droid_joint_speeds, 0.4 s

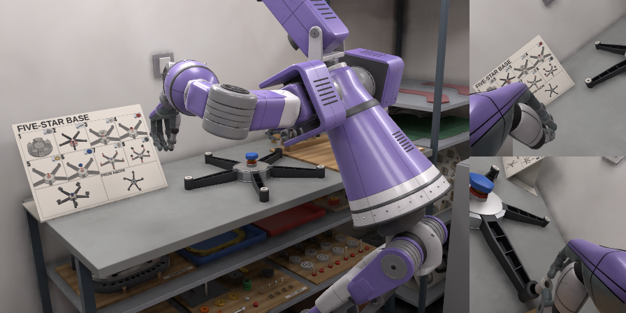R joints 39 46 7 113 -120 80 158, 493 -319 66, 11 -7 -99, 81 58 5, 9, tips 17 29 107, 18 62 108, 7 44 68, -10 42 60. L joints 92 107 -49 134 94 -60 19, 380 338 222, 0 0 -100, -97 24 0, 0, tips 14 -41 123, 22 -50 125, 4 -50 125, -13 -51 122. Torso joints 393. Base. Camera -612 1219 582, 63 -72 -29, -76 -64 -4

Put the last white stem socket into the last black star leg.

[0.03, 0.00, -0.07, 0.01, -0.07, 0.02, 0.03, 0.94, 0.000, 0.000, 0.000, 0.000, 0.000, 0.000, 0.000, 0.000, 0.000, 0.000, 0.000, 0.000, 0.00, 0.00, 0.00, 0.00, 0.00, 0.00, 0.00, 1.00, 0.000, 0.000, 0.000, 0.000, 0.000, 0.000, 0.000, 0.000, 0.000, 0.000, 0.000, 0.000, 0.000, 0.000, 0.000, 0.000]
